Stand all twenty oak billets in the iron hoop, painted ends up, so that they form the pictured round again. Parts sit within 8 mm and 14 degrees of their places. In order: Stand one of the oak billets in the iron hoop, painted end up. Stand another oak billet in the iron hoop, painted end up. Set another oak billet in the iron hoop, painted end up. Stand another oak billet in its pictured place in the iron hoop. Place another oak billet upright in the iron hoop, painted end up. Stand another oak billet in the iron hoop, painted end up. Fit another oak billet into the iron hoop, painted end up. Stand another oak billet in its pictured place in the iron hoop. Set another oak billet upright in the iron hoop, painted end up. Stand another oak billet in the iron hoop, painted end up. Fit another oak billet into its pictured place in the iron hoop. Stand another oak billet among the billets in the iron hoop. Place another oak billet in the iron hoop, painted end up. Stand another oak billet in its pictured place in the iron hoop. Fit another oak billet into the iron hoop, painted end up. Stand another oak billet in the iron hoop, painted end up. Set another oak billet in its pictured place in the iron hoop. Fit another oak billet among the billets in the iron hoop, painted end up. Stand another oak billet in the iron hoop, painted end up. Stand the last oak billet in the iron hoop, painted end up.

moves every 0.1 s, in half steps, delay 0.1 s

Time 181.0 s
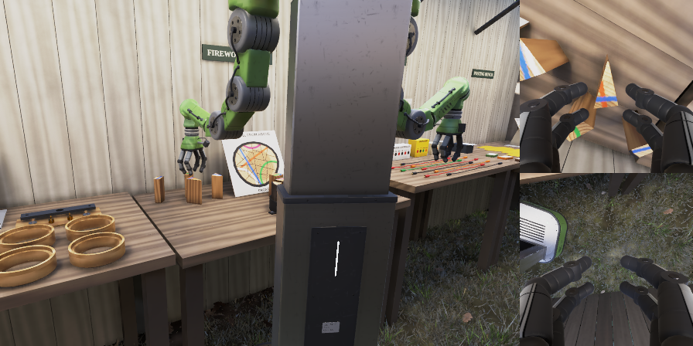C514 R679559556500600500589500545034t519475647i518525646m482525647r482475646e619525516 L429585587500600500446500416045t518530647i518469647m482470646r482530646e472529523

hold
L500502498
L500512496
R500500498 L498520496
L498528498
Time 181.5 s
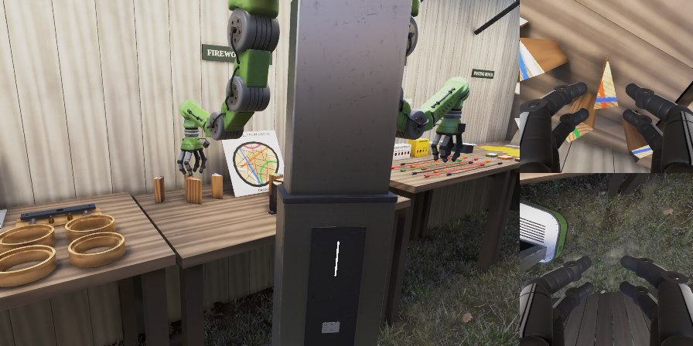C514 R679559556500600500589500545034t519475647i518525646m482525647r482475646e619525516 L429587587500600500446500416045t518530647i518469647m482470646r482530646e472530523

L500530500
L500528498
L500522498t500497500i500503500m500502500r500498500
Lt500495500i500505500m500505500r500496500
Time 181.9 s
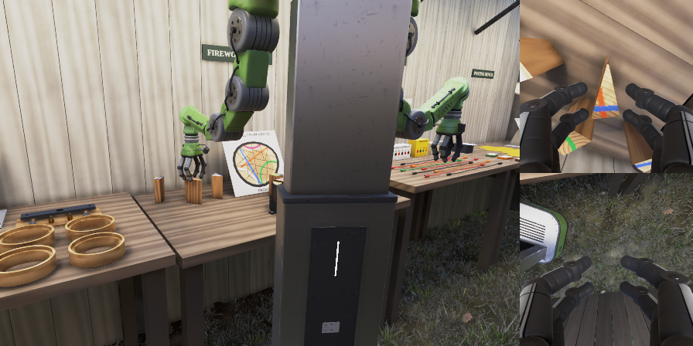C514 R679559556500600500589500545034t519475647i518525646m482525647r482475646e619525516 L429593587500600500446500416045t518530647i518469647m482470646r482530646e472531523

L500502498502502500500t500495500r500496500
Lt500495500i500505500m500504500r500496500
L500498498500500500500t500495500i500505500m500504500r500496500
L500498498t500495500i500505500m500504500r500496500
